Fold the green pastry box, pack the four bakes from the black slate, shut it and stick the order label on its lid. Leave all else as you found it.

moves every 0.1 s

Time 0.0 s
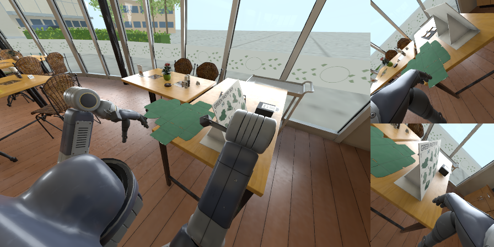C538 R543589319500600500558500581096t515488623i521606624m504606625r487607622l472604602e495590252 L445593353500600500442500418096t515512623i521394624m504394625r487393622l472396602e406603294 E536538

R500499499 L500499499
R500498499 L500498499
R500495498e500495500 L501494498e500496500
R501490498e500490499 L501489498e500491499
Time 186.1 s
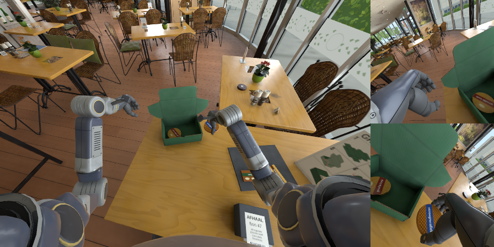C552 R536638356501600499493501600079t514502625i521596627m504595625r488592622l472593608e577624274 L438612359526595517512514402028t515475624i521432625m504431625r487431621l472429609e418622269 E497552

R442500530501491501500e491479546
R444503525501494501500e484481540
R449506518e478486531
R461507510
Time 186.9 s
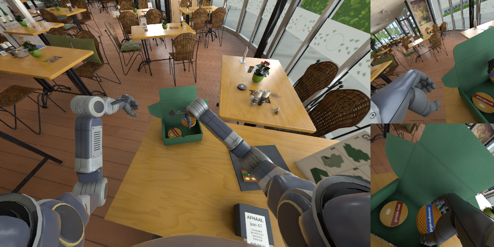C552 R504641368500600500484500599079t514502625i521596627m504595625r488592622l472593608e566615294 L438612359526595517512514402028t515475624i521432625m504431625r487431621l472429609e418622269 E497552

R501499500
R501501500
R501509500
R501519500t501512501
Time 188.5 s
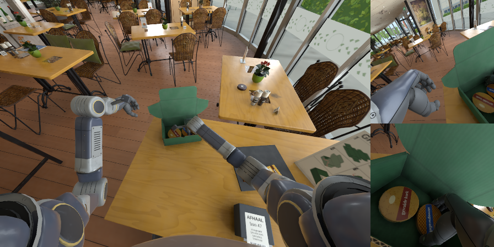C552 R504669369500600500484500599083t516499625i521597627m504597625r488594622l473593608e564621287 L438612359526595517512514402028t515475624i521432625m504431625r487431621l472429609e418622269 E497552

Rt500496500i500502499m500504500r500505500l500505498
Ri500504499r500503500
Ri500506499
Rt500498500m500503500r500502500
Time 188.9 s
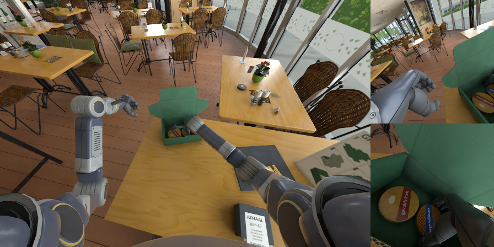C552 R504669369500600500484500599090t516495625i521600626m504600625r488597622l472598606e565621287 L438612359526595517512514402028t515475624i521432625m504431625r487431621l472429609e418622269 E497552

Rt500497500r500505500l500505497
Rt500497500r500505500
Rl500504498
Rt500499500i500501500l499503499
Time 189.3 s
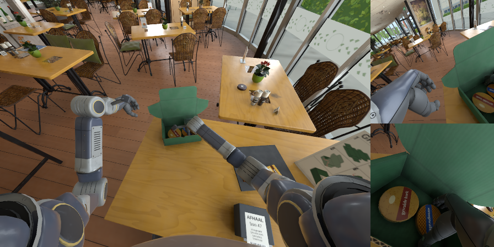C552 R504669369500600500484500599095t516492624i521602625m504603625r488603622l473601604e565621287 L438612359526595517512514402028t515475624i521432625m504431625r487431621l472429609e418622269 E497552

Rl499502499
Rt499499500
hold
hold
R501486499
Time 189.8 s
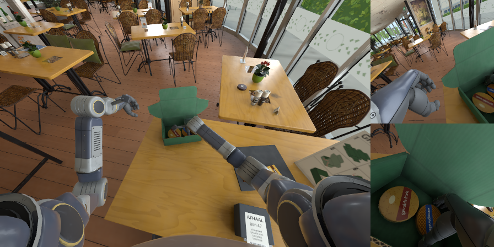C552 R504669369500600500484500599096t515491624i521602625m504603625r488603622l472602603e565621287 L438612359526595517512514402028t515475624i521432625m504431625r487431621l472429609e418622269 E497552

R501471499
R501459499500501501500
R502451498
R509450496e508489512
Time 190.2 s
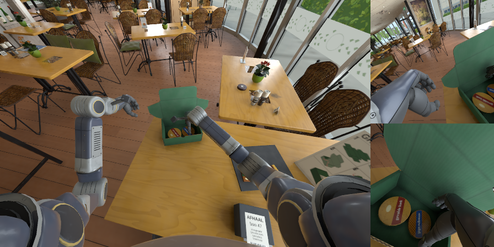C552 R505650369499600500485500599096t515491624i521602625m504603625r488603622l472602603e566618290 L438612359526595517512514402028t515475624i521432625m504431625r487431621l472429609e418622269 E497552

R519455492t500504500i500498500m500496500r500497500l500499501
R531468483t500505500i500491500m500495500r500496500l500493504
R541481472500501500500i500496500m500495500r500496500
R546492462499503500500i500497500m500495500r500496500l500496502
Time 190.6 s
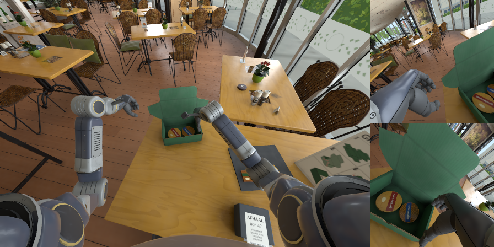C552 R520637359499600501486499599086t515496624i521596626m504598625r488599622l472596607e573620285 L438612359526595517512514402028t515475624i521432625m504431625r487431621l472429609e418622269 E497552

R549499456499503499500i500498500m500495500r500496500l500499501e512522449
R550502454499503499500r500496500
R549503454499503500500t500498500i500499500m500499500
R549502454499503500500t500506501i500496500m500498500
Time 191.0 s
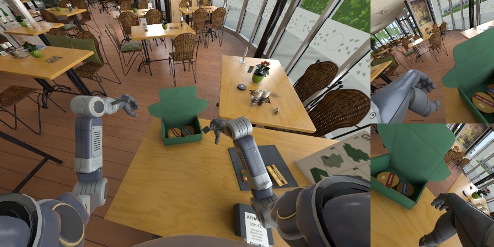C552 R541638340499600500491499600083t515496625i521594626m504594625r488594622l472595607e572630259 L438612359526595517512514402028t515475624i521432625m504431625r487431621l472429609e418622270 E497552

R549501454499504499500t500503500i500501500m500499500
R549502454499504499500t500508500i500498500m500498500
R549503454499503499500t500510500i500496500m500497500
R548503454499503499500t500513501i500493501m500497500
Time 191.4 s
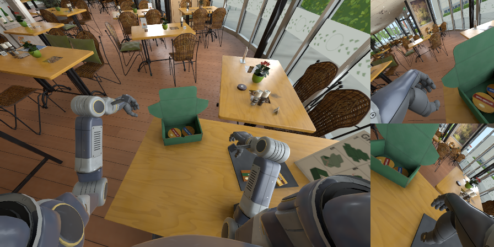C551 R561638323499600501496499600072t515505625i521591626m504591625r488594622l472595607e542633240 L438612359526595517512514402028t515475624i521432625m504431625r487431621l472429609e418622270 E497552

R547505455499503500500t500496499i500503500m500502500
R543509461499503500500
R537515467i500505499
R529523473
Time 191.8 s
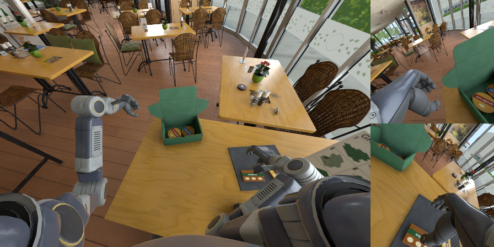C552 R581643304499600500500500600077t515501624i521593626m504593625r488594622l472595607e530630242 L438612359526595517512514402028t515475624i521432625m504431625r487431621l472429609e418622270 E497552

R523529478
R516527483
R511520488500501499500
R506511494
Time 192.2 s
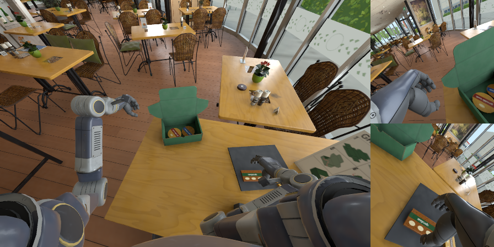C552 R587654298500600500501500600078t515501624i521593625m504593625r488594622l472595607e526629244 L438612359526595517512514402028t515475624i521432625m504431625r487431621l472429609e418622270 E497552

R502503498500500500500
hold
hold
R501510499
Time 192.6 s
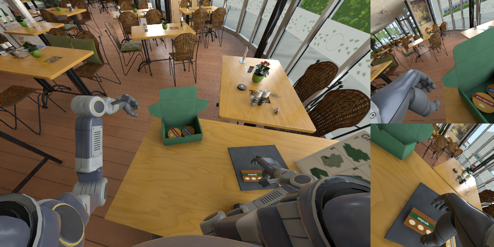C552 R587654298500600500501500600078t515501624i521593625m504593625r488594622l472595607e526629244 L438612359526595517512514402028t515475624i521432625m504431625r487431621l472429609e418622270 E497552

R502520499500499499500
R501524499
R501523499
R501520499
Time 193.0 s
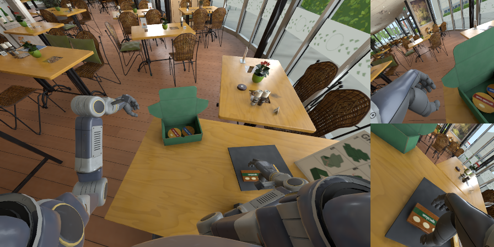C552 R588665298500600500500500600078t515501624i521593625m504593625r488594622l472595607e523628243 L438612359526595517512514402028t515475624i521432625m504431625r487431621l472429609e418622270 E497552

R501517499
R500510499
hold
hold
Rt500505500i500496500m500496500r500497500l500491502
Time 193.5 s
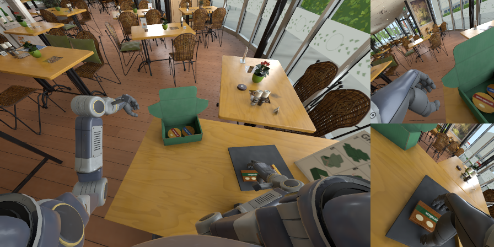C552 R588668298500600500500500600078t515501624i521593625m504593625r488594622l472595607e522627243 L438612359526595517512514402028t515475624i521432625m504431625r487431621l472429609e418622270 E497552

Ri500495500m500495500r500496500l500489502
Rt500505500i500495500m500495500r500496500l500491501
Rt500505500i500495500m500495500r500496500l500494500
Rt500505500i500495500m500495500r500496500l500494500
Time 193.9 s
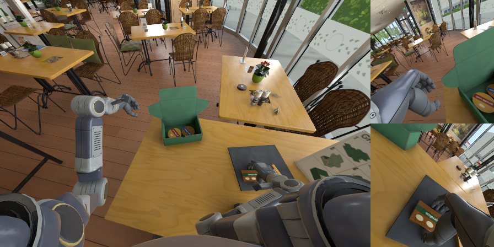C552 R588668298500600500500500600066t515507624i521587625m504588625r488589622l472583609e522627243 L438612359526595517512514402028t515475624i521432625m504431625r487431621l472429609e418622270 E497552

Rt500505500i500495500m500495500r500496500l500494500
Rt500505500i500495500m500495500r500495500l500494500
Rt500504500i500495500m500495500r500495500l500494500
Rt500504500i500495500m500495500r500495500l500494500
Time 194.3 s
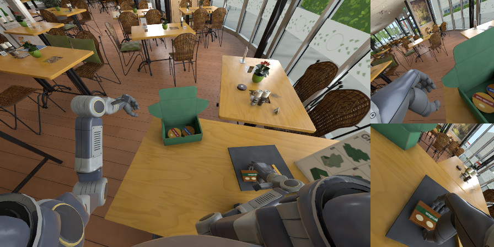C552 R588668298500600500500500600055t515512624i521581625m504581625r488583622l472575609e522627243 L438612359526595517512514402028t515475624i521432625m504431625r487431621l472429609e418622270 E497552

Rt500499500i501500500m499500500r500494500l500498500
Rt500506500i500498500m500499500r500494500l500505500
Rt501512499i500496500
Rt501516498i500493499m500497499r500498499
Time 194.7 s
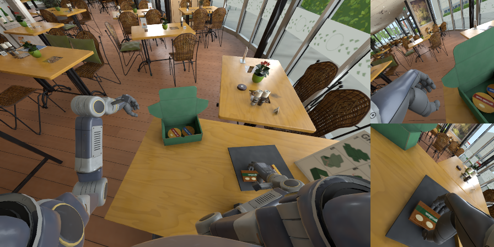C552 R588668298500600500500500600053t515512624i521580626m504580625r488579622l472577609e522627243 L438612359526595517512514402028t515475624i521432625m504431625r487431621l472429609e418622270 E497552

Ri500493499m500496499r500497499
Rt500515498i500491499m500494499l500498500
Rt499515498r500497500
hold
R500498499m500495499
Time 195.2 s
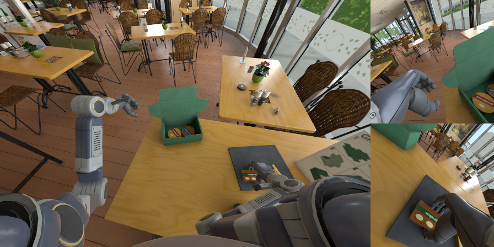C552 R588668298500600500500500600051t516514624i521580625m504580625r487579622l472576609e522627243 L438612359526595517512514402028t515475624i521432625m504431625r487431621l472429609e418622270 E497552

R501487499
R501474499
R500461499
R499453500
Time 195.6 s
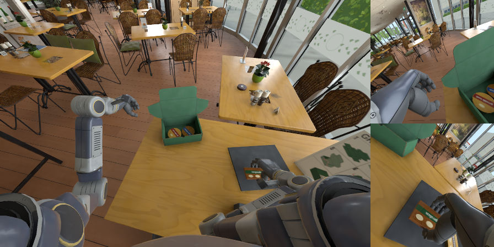C552 R588655298501600500500500600051t516514624i521580625m504580625r487579622l472576609e525629243 L438612359526595517512514402028t515475624i521432625m504431625r487431621l472429609e418622270 E497552

R493452504
R486456509500498501500
R478469516500490501500
R470482522500480500500
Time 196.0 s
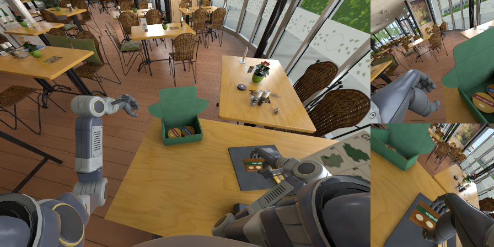C552 R582639302500600500493500600051t516514624i521580625m504580625r487579622l472576609e536632242 L438612359526595517512514402028t515475624i521432625m504431625r487431621l472429609e418622270 E497552

R460492528500475500500
R452497534500473501500
R448499536500473501500
R448500536501473501500
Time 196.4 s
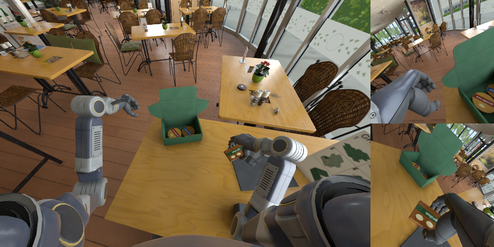C552 R558637319501600499450501587051t516514624i521580625m504580625r487579622l472576609e550634243 L438612359526595517512514402028t515475624i521432625m504431625r487431621l472429609e418622270 E497552

R448500537501473501500e551497524
R448500537501474501500e554491536
R449500537501474501500
R448499537501473501500
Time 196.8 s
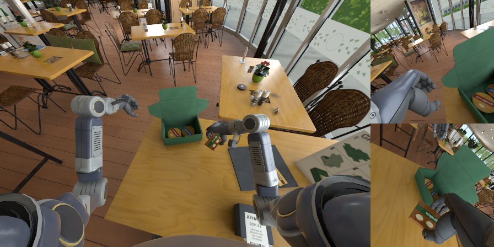C552 R538637333501600499423501563051t516514624i521580625m504580625r487579622l472576609e573630259 L438612359526595517512514402028t515475624i521432625m504431625r487431621l472429609e418622270 E497552

R448499537501473501500t498515498
R447499538501474502500
R447498538501474502500
R449499536502473501500
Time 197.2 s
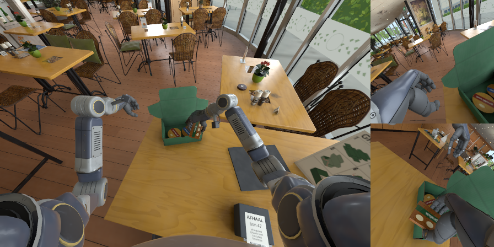C552 R512637352501600498402502521051t514513624i521580625m504580625r487579622l472576609e577617287 L438612359526595517512514402028t515475624i521432625m504431625r487431621l472429609e418622269 E497552

R453500533502474501500
R457500529501476502500
R456502523501485502500
R456505517
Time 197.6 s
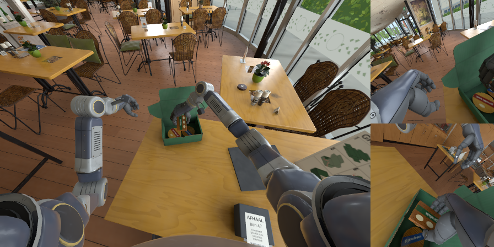C552 R492639363501600499400501493051t514513624i521580625m504580625r487579622l472576609e563602306 L438612359526595517512514402028t515475624i521432625m504431625r487431621l472429609e418622269 E497552

R465506511
R477505506
R489503503
hold
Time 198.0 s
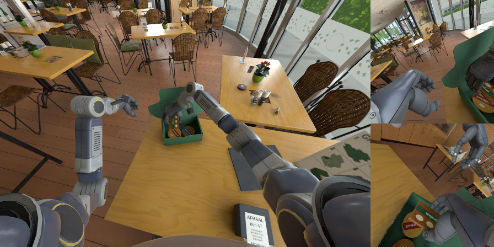C552 R483641366501600499400501493051t514513624i521580625m504580625r487579622l472576609e554599310 L438612359526595517512514402028t515475624i521432625m504431625r487431621l472429609e418622269 E497552

hold
hold
hold
hold
R501511499t501515498
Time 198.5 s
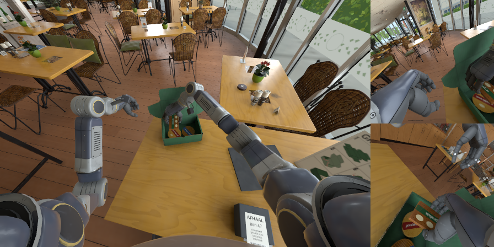C552 R483641366500600500400500493051t514513624i521580625m504580625r487579622l472576609e554599310 L438612359526595517512514402028t515475624i521432625m504431625r487431621l472429609e418622269 E497552

R501524498
R501532498
R501534499501500501500e496506496 L501499499
R501532499
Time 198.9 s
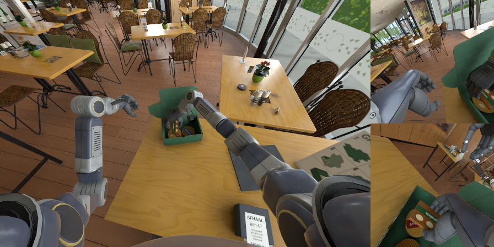C552 R483654366500600500400500493051t515513624i521580625m504580625r487579622l472576609e552602308 L438612359526595517512514402028t515475624i521432625m504431625r487431621l472429609e418622269 E497552

R501529499
R500523499
R500517498t500512499i500494500m500497500
R501509498t500504500i500498500m500499500r500499500
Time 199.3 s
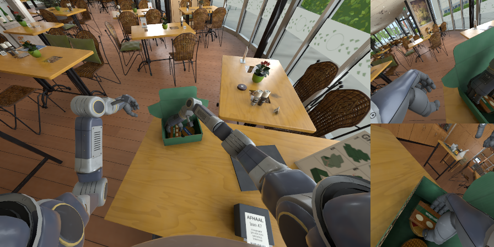C552 R483665366500600500400500493052t515513624i521580625m504580625r487579622l472576609e549604306 L438612359526595517512514402028t515475624i521432625m504431625r487431621l472429609e418622269 E497552

Rt500499500i500501500m500501500r500501500l500501500
Rt500498500i500502500m500502500r500502500l500503500
Rt500497500i500503500m500503500r500504500l500504500
Rt500496500i500504500m500504500r500505500l500505500
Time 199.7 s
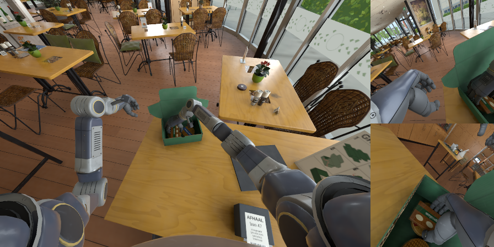C552 R483666366499600500400499493058t515510624i521583626m504582625r487582622l472579609e549604306 L438612359526595517512514402028t515475624i521432625m504431625r487431621l472429609e418622269 E497552

Rt500495500i500505500m500505500r500507500l500511500
Rm500504500r500505500
Rt500498500
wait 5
R501498499
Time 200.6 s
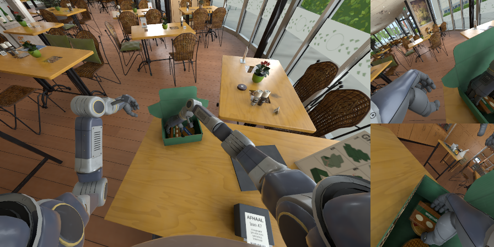C552 R483666366499600500400500493066t515506624i521587626m504587625r487588622l472590609e549604306 L438612359526595517512514402028t515475624i521432625m504431625r487431621l472429609e418622269 E497552

hold
hold
hold
R501486498
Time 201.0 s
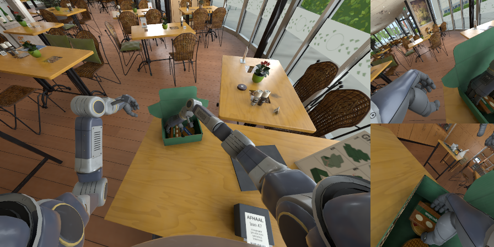C552 R483665366500600500400500493066t515506624i521587626m504587625r487588622l472590609e549604306 L438612359526595517512514402028t515475624i521432625m504431625r487431621l472429609e418622269 E497552

R501472498
R501460499500499499500
R503452498499499499500
R514453495e519491505
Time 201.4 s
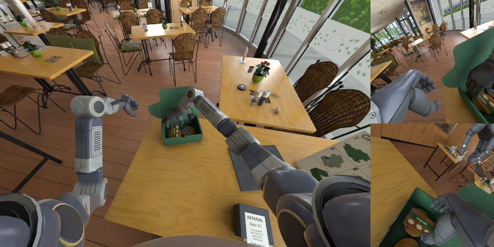C552 R484646365500600500400500492066t515506624i521587626m504587625r487588622l472590609e553601308 L438612359526595517512514402028t515475624i521432625m504431625r487431621l472429609e418622269 E497552

R526461490500501500500t500497500i500503500m500503500r500503500l500502499
R532475487500507500500
R534488484499514500500t500498500i500503500l500503499
R540496481499522500500
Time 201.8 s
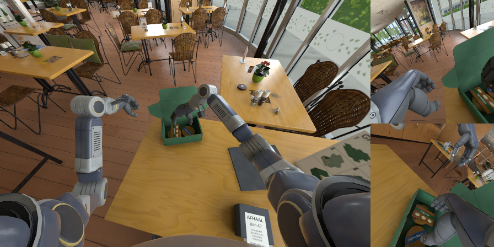C552 R498637360500600500400500508072t515503625i521590626m504590625r487591622l472592608e566605303 L438612359526595517512514402028t515475624i521432625m504431625r487431621l472429609e418622269 E497552

R546499477499530500500
R549500474500534500500l500499501
R551500473500534500500
R553500473499534500500l500499500
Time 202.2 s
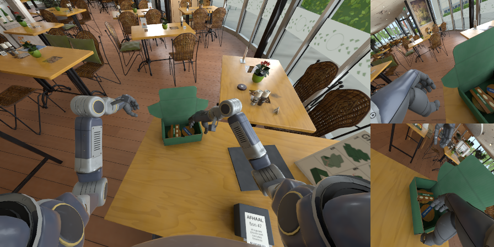C552 R518637350499600501414499551072t515503624i521590626m504590625r487591622l472592608e577621280 L438612359526595517512514402028t515475624i521432625m504431625r487431621l472429609e418622269 E497552

R553501473499535499500
R552501473499535499500
R552501473499535499500
R552501473499535499500l499504499
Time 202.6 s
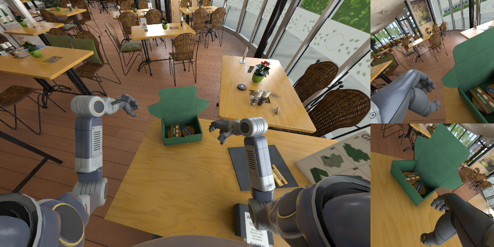C552 R544637337499600500459499591072t515503624i521590626m504590625r487591622l473589609e568631256 L438612359526595517512514402028t515475624i521432625m504431625r487431621l472429609e418622270 E497552

R551501473499535499500
R550501474499535499500
R549501475499535499500
R548502476499534499500
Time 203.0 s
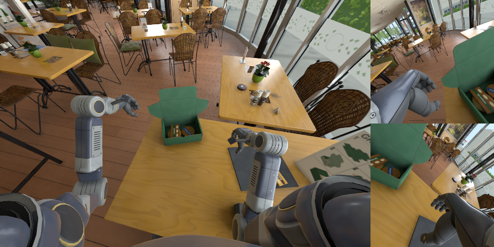C552 R566637326499600501512500599072t515503624i521590626m504590625r487591622l472592608e552634242 L438612359526595517512514402028t515475624i521432625m504431625r487431621l472429609e418622270 E497552

R548502476499534499500
R547502476499535499500
R547501477499535499500
R547501477499535499500
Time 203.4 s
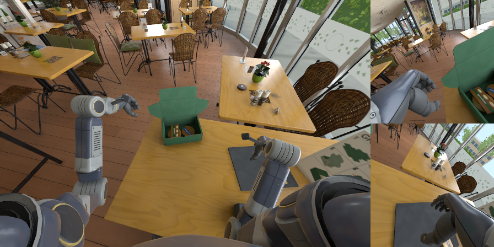C552 R587637316499600500562500579072t515503624i521590626m504590625r487591622l472592608e544633239 L438612359526595517512514402028t515475624i521432625m504431625r487431621l472429609e418622270 E497552

R546502477499535499500
R541503479499535499500
R537505481500534499500
R535508483500526499500
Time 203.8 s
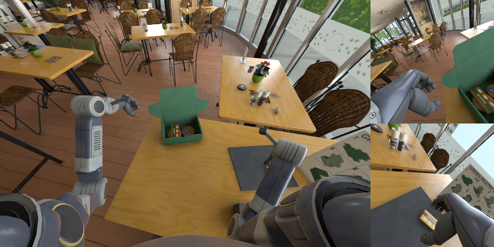C552 R604639307500600501593500537072t515503624i521590626m504590625r487591622l472592608e547633241 L438612359526595517512514402028t515475624i521432625m504431625r487431621l472429609e418622270 E497552

R532513484499516500500
R529521485499507500500
R526527486
R519525489
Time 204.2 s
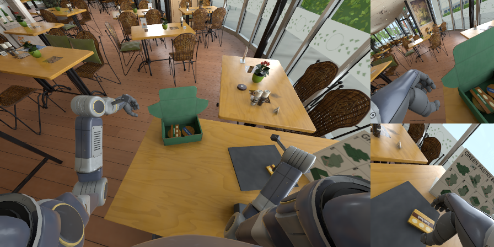C552 R617649301499600500596501528072t515503624i521590626m504590625r487591622l472592608e546633242 L438612359526595517512514402028t515475624i521432625m504431625r487431621l472429609e418622270 E497552

R512520493
R506511496
hold
hold
hold
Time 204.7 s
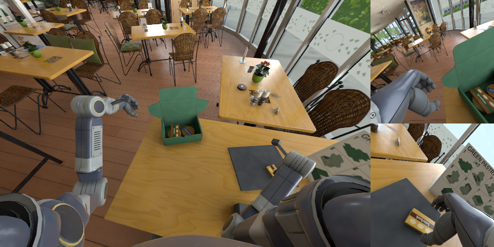C552 R619653300500600499596500528072t515503624i521590626m504590625r487591622l472592608e543633241 L438612359526595517512514402028t515475624i521432625m504431625r487431621l472429609e418622270 E497552

hold
R500500500
hold
R500500500
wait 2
R500510499e491499501
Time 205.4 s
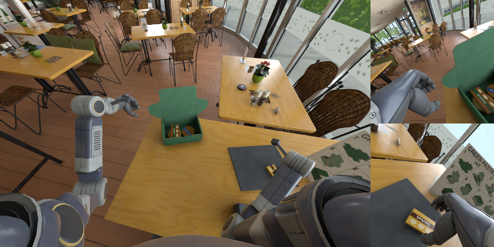C552 R619653300500600500596500528072t515503624i521590626m504590625r487591622l472592608e543633241 L438612359526595517512514402028t515475624i521432625m504431625r487431621l472429609e418622270 E497552

R500521500501500500500e486498500
R500525499
R500525499
R500522499
